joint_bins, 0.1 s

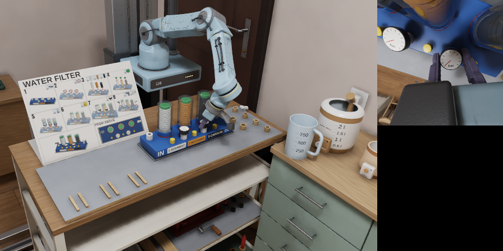R joints -7 67 -33 66 -10 86 105, 638 -131 889, -37 -21 -91, -50 86 1, 36. Torso joints 568. Base. Camera 1550 -889 1584, -69 52 -51, 58 81 5

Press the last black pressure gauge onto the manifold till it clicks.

128 129 128 128 128 128 128 93 128 128 128 128
